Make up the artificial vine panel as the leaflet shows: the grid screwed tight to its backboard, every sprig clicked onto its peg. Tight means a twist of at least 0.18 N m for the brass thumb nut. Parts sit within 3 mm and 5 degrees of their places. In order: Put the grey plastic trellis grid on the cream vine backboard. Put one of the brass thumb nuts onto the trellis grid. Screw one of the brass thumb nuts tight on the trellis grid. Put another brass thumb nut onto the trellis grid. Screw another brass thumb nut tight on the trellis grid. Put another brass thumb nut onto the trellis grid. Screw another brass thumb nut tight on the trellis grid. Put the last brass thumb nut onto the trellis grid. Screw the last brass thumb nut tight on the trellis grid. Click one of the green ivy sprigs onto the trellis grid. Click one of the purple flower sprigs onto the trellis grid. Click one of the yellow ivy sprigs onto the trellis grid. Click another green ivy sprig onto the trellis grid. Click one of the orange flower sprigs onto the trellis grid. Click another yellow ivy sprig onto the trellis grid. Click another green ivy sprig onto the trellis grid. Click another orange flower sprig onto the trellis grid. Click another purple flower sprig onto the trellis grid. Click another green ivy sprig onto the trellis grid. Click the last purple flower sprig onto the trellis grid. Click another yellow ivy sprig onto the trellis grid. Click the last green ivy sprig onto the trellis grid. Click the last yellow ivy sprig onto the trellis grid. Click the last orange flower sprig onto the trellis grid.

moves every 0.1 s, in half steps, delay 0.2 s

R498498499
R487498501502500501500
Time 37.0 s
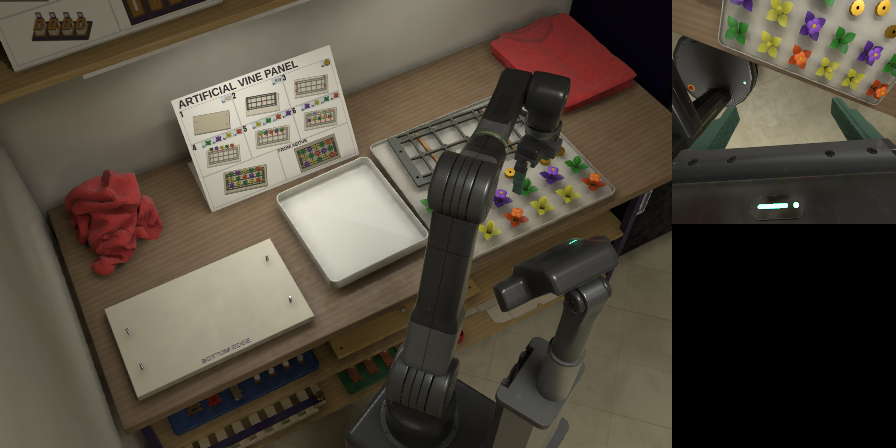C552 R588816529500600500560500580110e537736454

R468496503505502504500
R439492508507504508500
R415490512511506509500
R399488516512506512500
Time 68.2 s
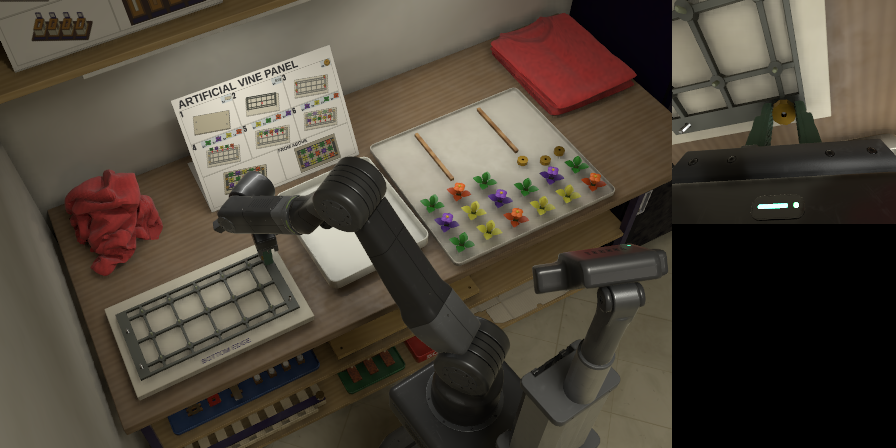C552 R438867515500600500476500597025e491752465

R501500498500612500500
R503500499500610500500
R503500499500610500500
R503500499500612500500
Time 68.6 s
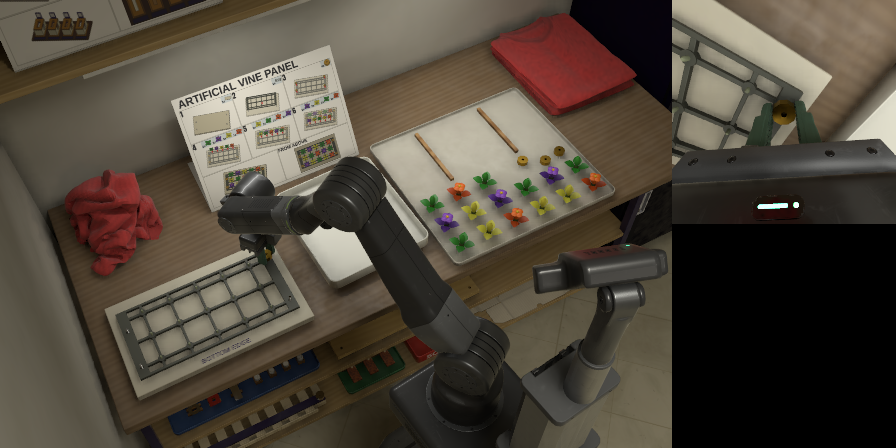C552 R438867515500600500555500583025e491752465

R503500499500612500500
R503500499500612500500
R503500499500612500500
R503500499500612500500
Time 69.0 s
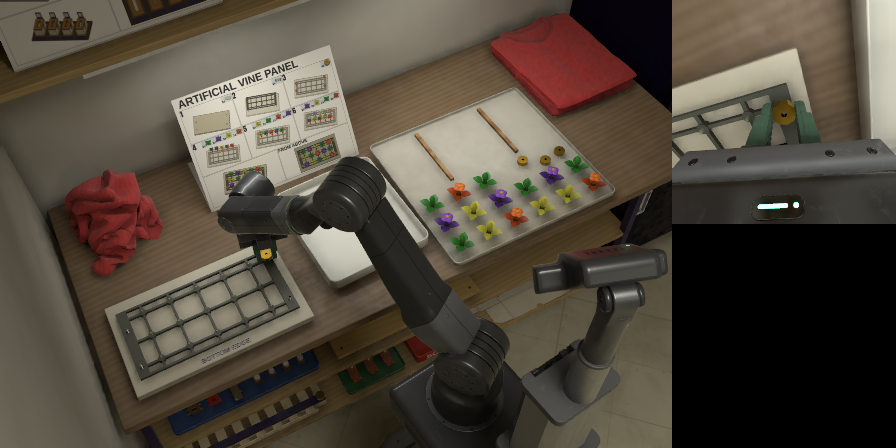C552 R438867515500600500599500516025e491752465

R503500499500610500500
R501500498500610500500
R503500499500612500500
R503500499500612500500
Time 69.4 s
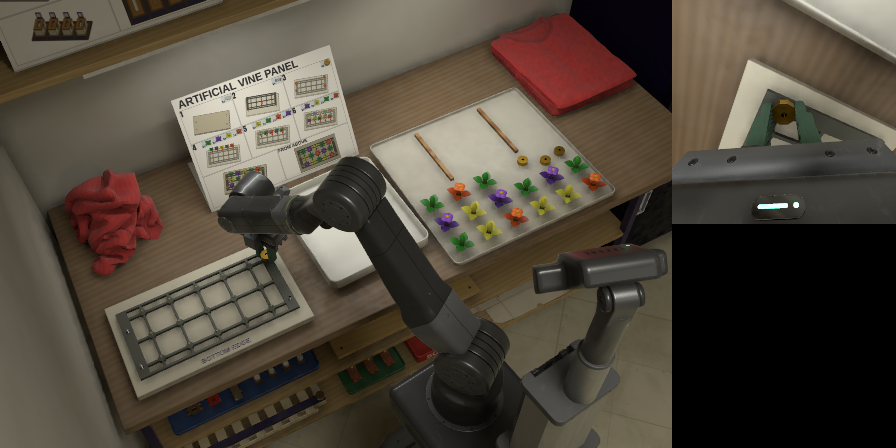C552 R438867515500600500579500439025e491752465

R503500499500612500500
R503500499500604500515
R503500499500566500510
hold
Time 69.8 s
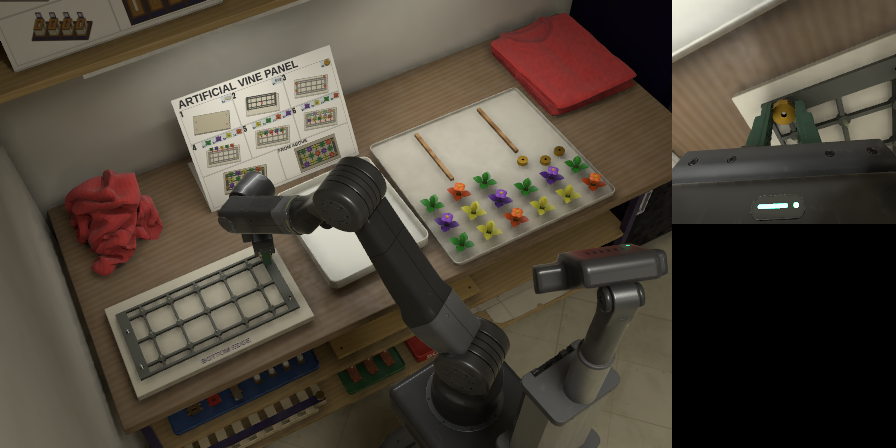C552 R438867515500600500509500400025e491752465

hold
hold
hold
R501498498500492500500
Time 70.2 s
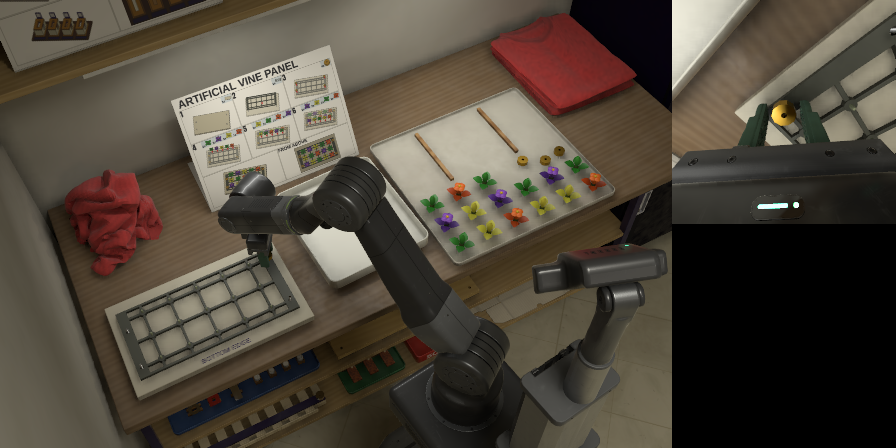C552 R438868515500600500489500401035e491752465

R500498500500454500500
R502498501500412500500
R503498499500392500500
R503498499500388500500
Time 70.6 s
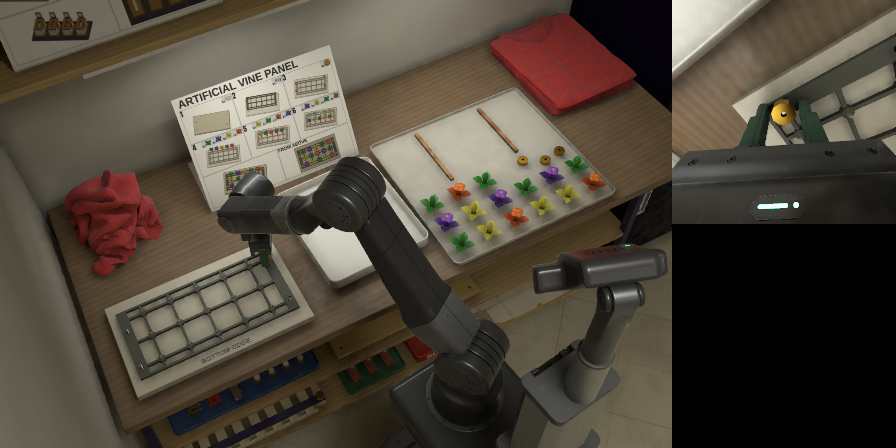C552 R438867515500600500512500401035e491752465

R503498499500386500500
R503500499500386500500
R503500499500388500500
R501498498500388500500
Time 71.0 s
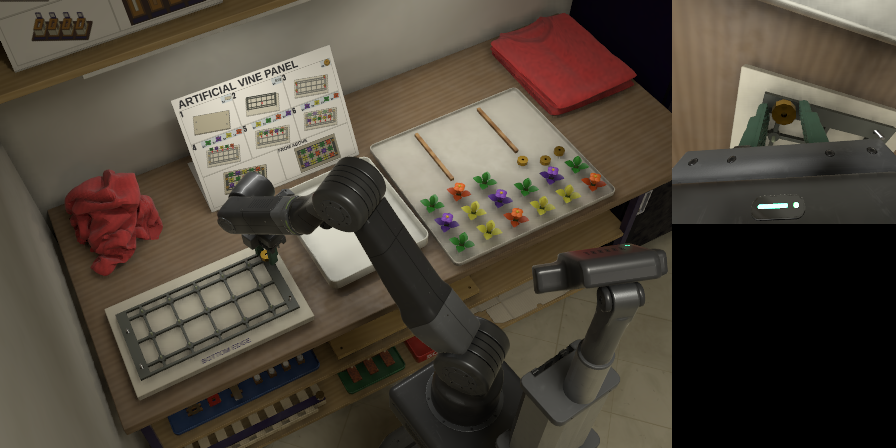C552 R438867515501600500582500443035e491752465

R501498498500386500500
R502498501500386500500
R502498501500388500500
R503498499498388499500
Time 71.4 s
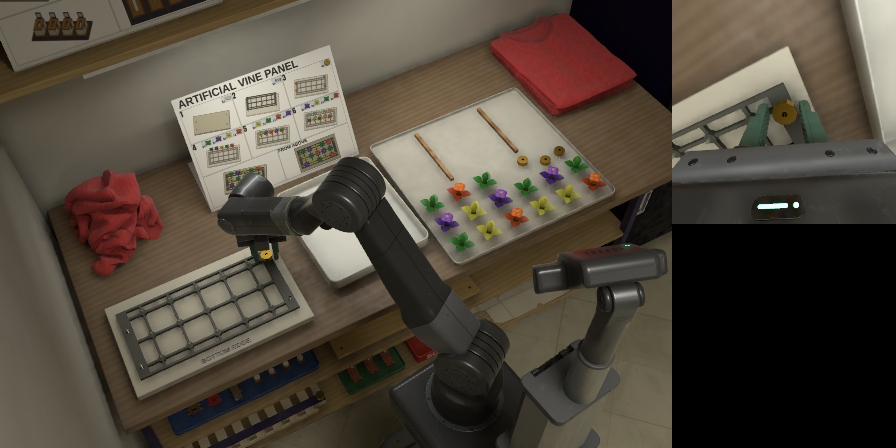C552 R438868515500600500597500523035e491752465

R503498499498388499500
R503498499500386500500
R503498499500386500500
R503498499500388500500
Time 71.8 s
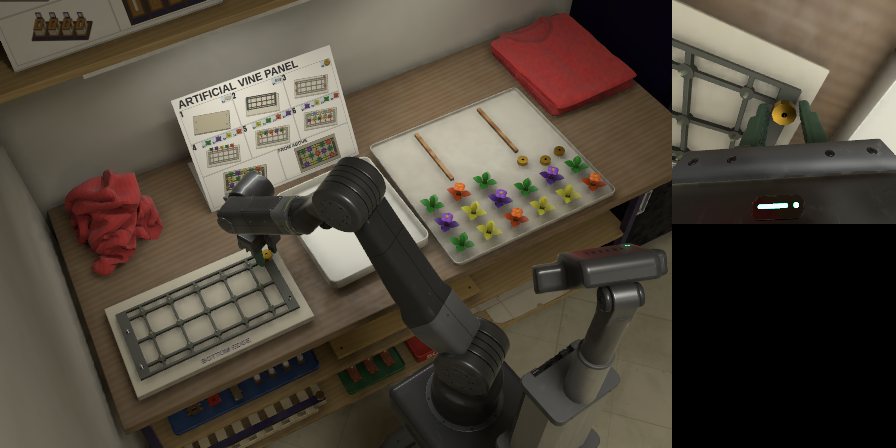C552 R438867515501600500549500587035e491752465

R502500501500388500500
R502500501500386500500
R503498499500386500500
R503498499500388500500
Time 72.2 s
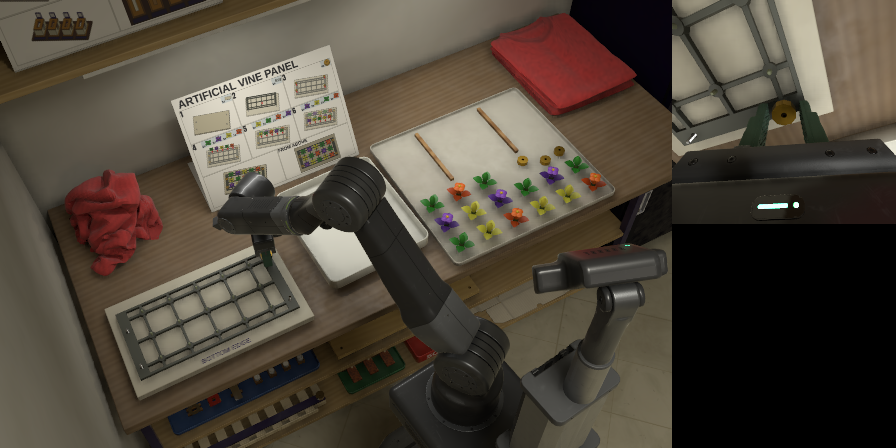C552 R438868515501600500468500595035e491752465

R501498498500388500500
R501498498500388500500
R503498499500386500500
R503498499500386500500
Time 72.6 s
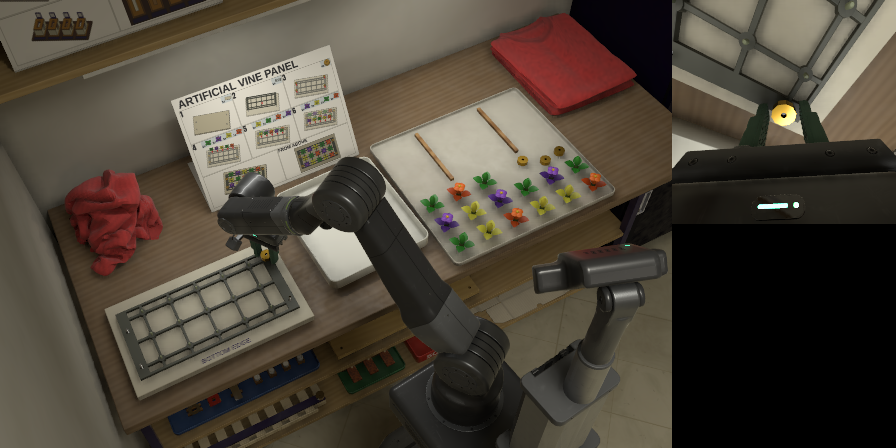C552 R438868515500600500408500539035e491752465

R503498499500388500500
R503498499500396500500
R502498501500434500500
R502498501500474500500
